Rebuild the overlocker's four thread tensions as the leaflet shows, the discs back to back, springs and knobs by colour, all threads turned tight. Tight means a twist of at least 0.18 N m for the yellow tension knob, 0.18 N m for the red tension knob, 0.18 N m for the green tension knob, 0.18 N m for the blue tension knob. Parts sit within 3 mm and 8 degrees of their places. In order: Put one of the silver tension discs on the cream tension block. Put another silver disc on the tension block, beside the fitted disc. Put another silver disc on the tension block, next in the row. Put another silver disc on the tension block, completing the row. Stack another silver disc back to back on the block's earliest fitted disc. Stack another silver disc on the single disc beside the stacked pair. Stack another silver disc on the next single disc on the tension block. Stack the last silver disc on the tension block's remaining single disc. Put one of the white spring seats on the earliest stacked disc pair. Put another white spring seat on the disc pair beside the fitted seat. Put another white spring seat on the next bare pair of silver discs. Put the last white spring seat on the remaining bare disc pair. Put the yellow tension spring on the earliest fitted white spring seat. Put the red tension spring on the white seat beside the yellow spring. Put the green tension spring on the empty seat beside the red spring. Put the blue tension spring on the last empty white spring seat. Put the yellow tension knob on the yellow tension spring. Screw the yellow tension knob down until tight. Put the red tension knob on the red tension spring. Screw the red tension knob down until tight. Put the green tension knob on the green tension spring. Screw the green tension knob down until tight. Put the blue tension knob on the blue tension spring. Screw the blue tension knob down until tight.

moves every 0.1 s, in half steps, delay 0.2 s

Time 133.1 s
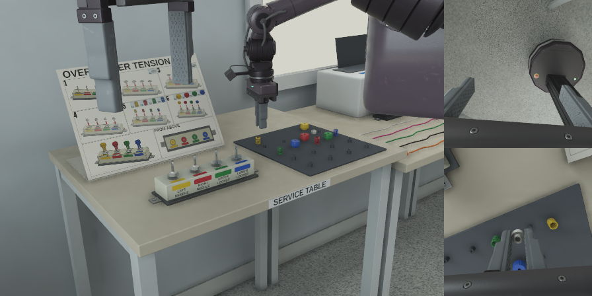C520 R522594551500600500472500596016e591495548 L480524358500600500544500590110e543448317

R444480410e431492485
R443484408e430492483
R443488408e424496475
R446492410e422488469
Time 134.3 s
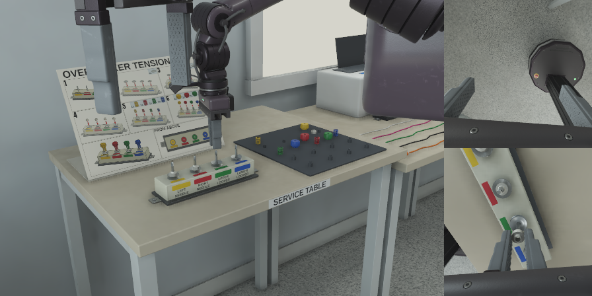C520 R491591504501600500472500596016e553493535 L480524358500600500544500590110e544449317

hold
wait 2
R503500503
R506500505
hold
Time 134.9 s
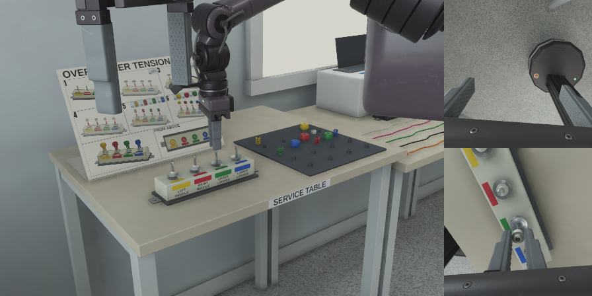C520 R491591504500600500472500596016e552493535 L480524358500600500544500590110e544449317

hold
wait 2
R502502499
R502504499
R502508501
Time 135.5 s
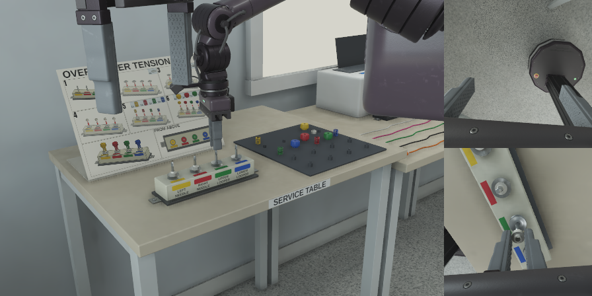C520 R492591505500600500472500596016e553493535 L480524358500600500544500590110e544449317

R502510501
R502510501
R504510501
R504508499
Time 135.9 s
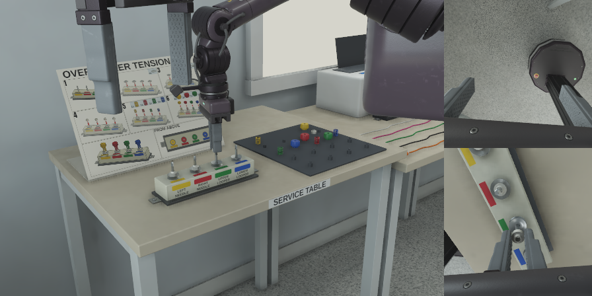C520 R492593505500600500472500596016e552494535 L480524358500600500544500590110e544449317

R502506499
hold
hold
hold
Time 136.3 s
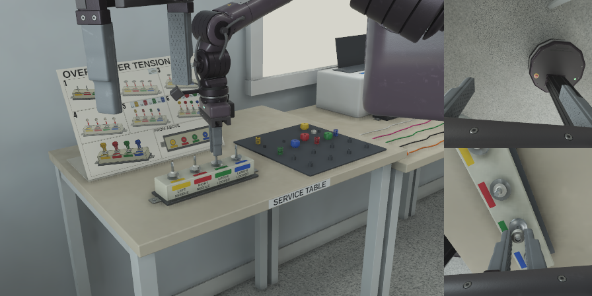C520 R492595505500600500472500596016e552495535 L480524358500600500544500590110e544449317

R502500501
R502504501
R502510501
R502510501
R504510501
